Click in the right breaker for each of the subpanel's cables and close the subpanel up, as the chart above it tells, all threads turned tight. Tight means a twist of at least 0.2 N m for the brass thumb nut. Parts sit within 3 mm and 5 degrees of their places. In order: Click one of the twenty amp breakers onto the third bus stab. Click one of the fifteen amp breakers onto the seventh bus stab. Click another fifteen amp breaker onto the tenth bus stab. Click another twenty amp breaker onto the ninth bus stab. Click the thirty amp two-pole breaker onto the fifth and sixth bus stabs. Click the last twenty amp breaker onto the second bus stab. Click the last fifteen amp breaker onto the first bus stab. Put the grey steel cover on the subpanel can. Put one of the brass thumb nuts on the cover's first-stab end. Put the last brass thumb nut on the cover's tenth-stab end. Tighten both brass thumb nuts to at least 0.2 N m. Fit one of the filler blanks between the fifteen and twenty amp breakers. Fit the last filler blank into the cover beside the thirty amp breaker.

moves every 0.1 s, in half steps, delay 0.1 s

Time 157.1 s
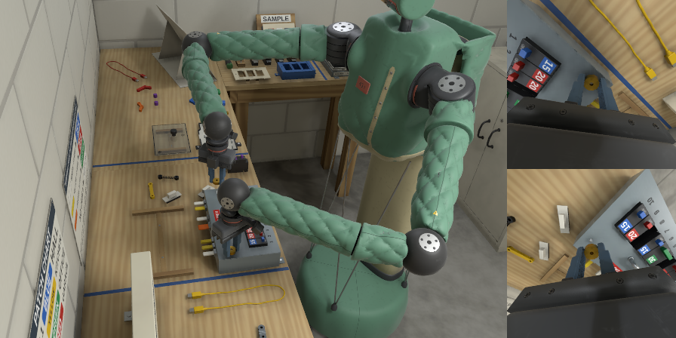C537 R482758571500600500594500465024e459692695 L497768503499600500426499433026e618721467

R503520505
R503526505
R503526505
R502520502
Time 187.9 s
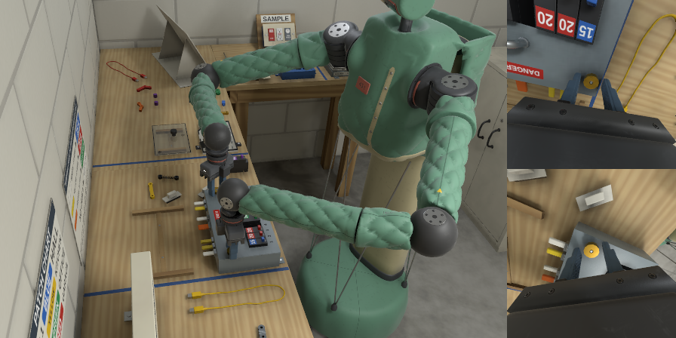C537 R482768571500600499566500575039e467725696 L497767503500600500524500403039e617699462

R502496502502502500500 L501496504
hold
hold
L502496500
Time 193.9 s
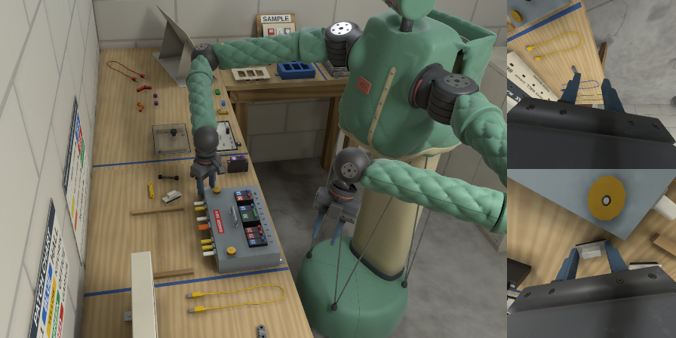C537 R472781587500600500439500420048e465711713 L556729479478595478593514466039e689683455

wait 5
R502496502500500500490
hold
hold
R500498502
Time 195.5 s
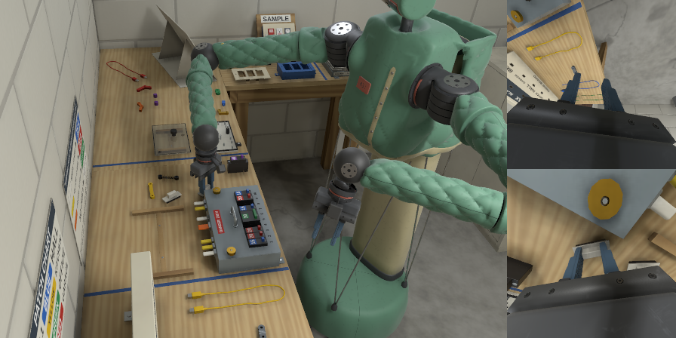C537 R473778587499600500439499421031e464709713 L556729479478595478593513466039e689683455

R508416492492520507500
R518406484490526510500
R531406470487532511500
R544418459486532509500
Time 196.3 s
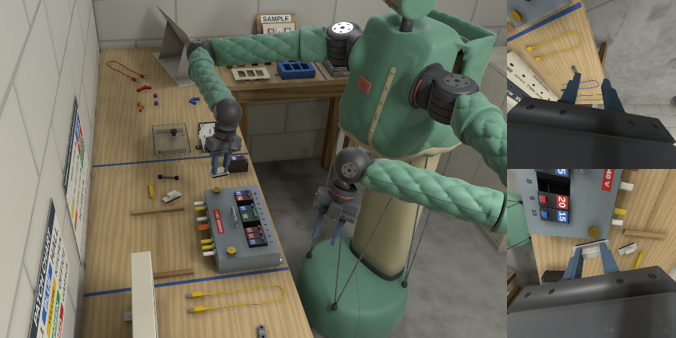C537 R488750572490599490413486452031e461704697 L556729479478595478593513467039e689683455

R579516442509532486500e501522394
R573532449511530486500e508532401
R553542463508524490500 L501496504
R538546476506520493500
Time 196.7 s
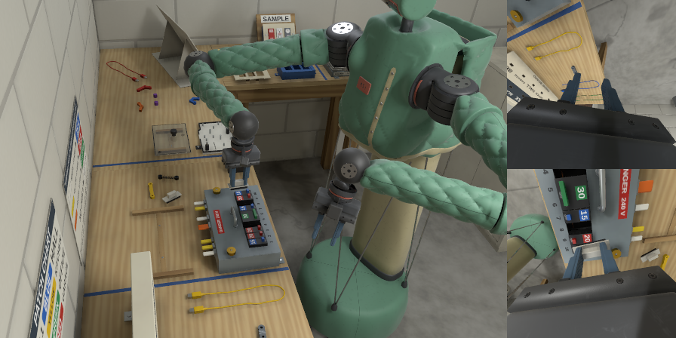C537 R503755560498600498404497472031e462710679 L556729479478595478593513466039e689683455

R521538490503512497500
R509524498500506500500
R502510502500502500500
R502502502
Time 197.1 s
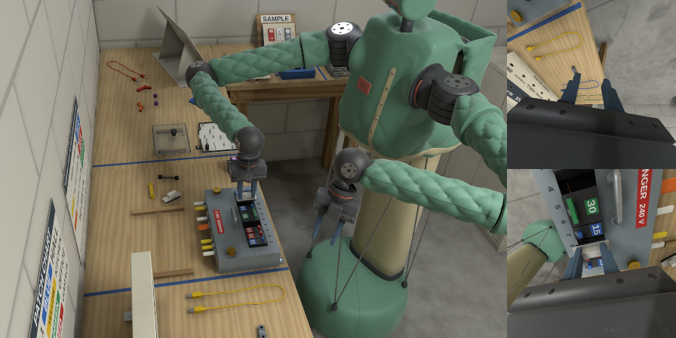C537 R507762557500600500402500479031e463714676 L556729479478595478593513466039e689683455

hold
hold
hold
hold
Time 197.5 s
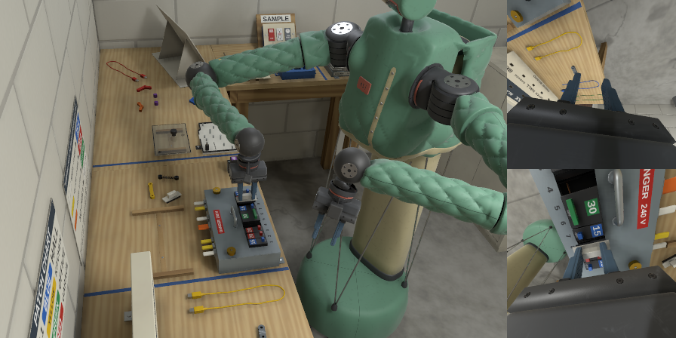C537 R507762557500600500402500479031e463714675 L556729479478595478593513467039e689683455

R499496504
hold
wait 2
R500500502
R500504500
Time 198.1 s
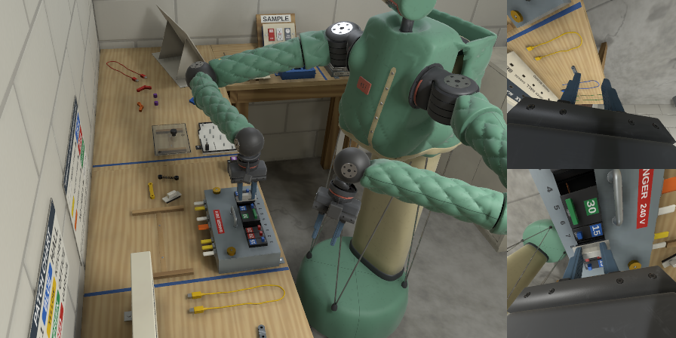C537 R507762557500600500402500479031e463713676 L556729479478595478593513466039e689683455

R500506500
R502508500
R502508502
R502508502
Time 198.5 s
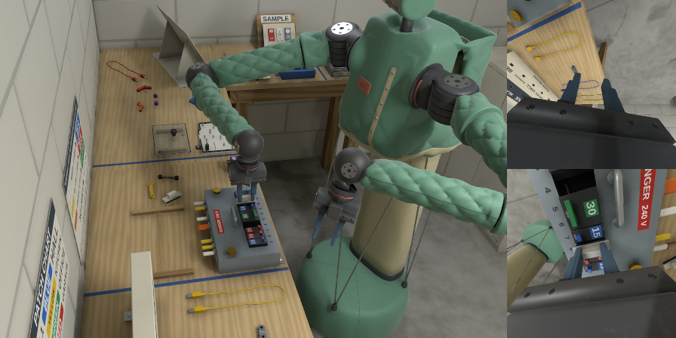C537 R507764557500600500402500479031e463714675 L556729479478595478593513466039e689683455

R500506502
R500508502
R502508502
R501508504
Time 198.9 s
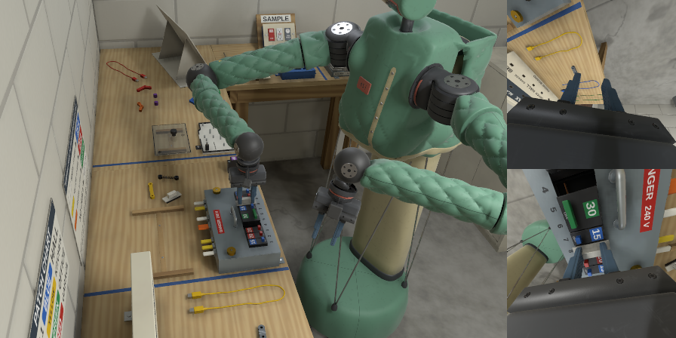C537 R507766557500600500402500479031e464715675 L556729479478595478593513466039e689683455

R501504504
hold
R500498502
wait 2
R502500502
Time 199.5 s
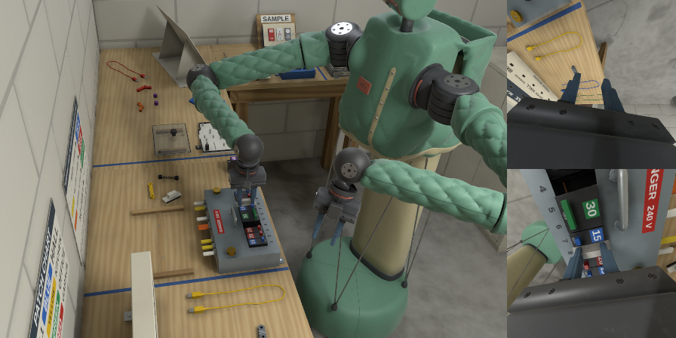C537 R507767557500600500402500479031e464716676 L556729479478595478593514466039e689683455

R502506502
R500510502
R500512502
R499516504
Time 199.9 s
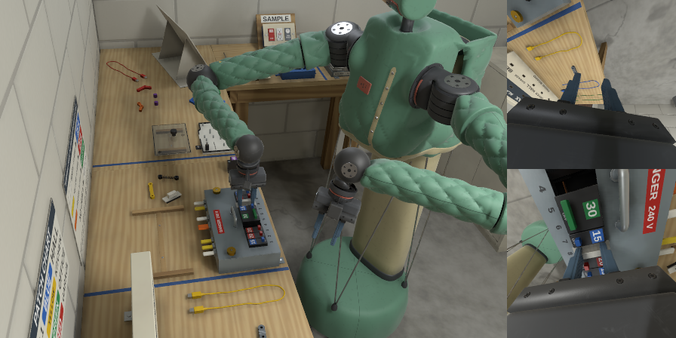C537 R507768557500600500402500479031e464717676 L556729479478595478593514466039e689683455

R499518504
R500518502
hold
hold
R500510502
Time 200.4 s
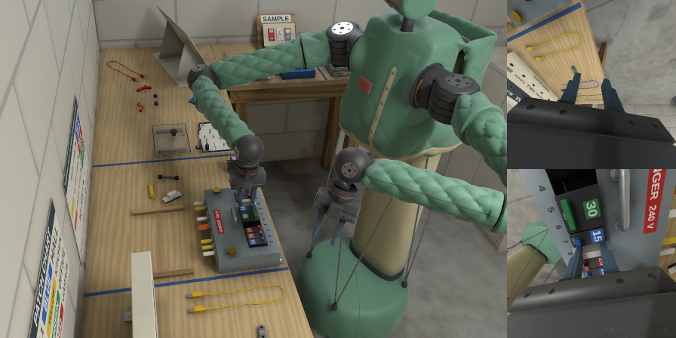C537 R507768557500600500402500479031e464717676 L556729479478595478593514466039e688683455

R500504502
R500498502
R500494502
hold
hold
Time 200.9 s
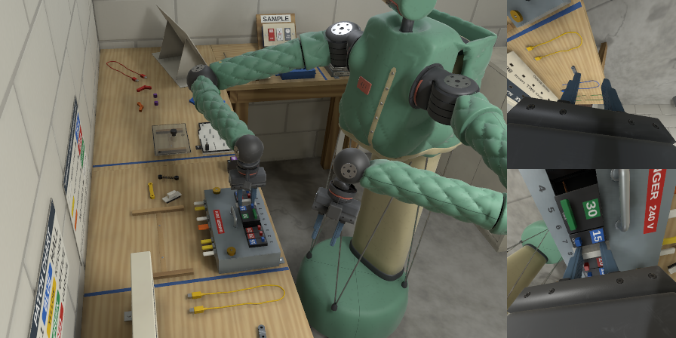C537 R507768557500600500402500479031e464717676 L556729479479595478593513466039e689683455

R500496502500500500516
R500498502
hold
hold
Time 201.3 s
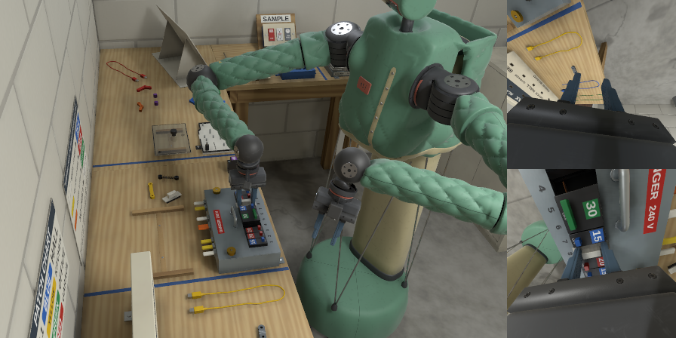C537 R507768557500600500402500479047e464717676 L556729479478595478593514466039e689683455

hold
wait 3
R501488504
R501476504
R499452506497502503500
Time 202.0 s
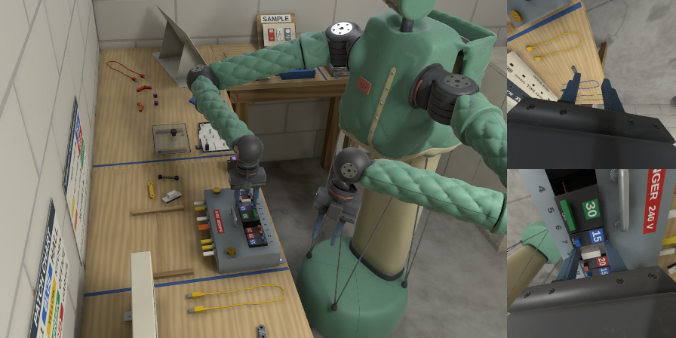C537 R507767557500600500402500479047e464716676 L556729479478595478593513466039e689683455

R496432509495502505500 L499496504
R489414520488500508500 L491498512500498500500
R482408535483500513500 L478500524502494500500
R470412553480500516500 L456504541503490503500
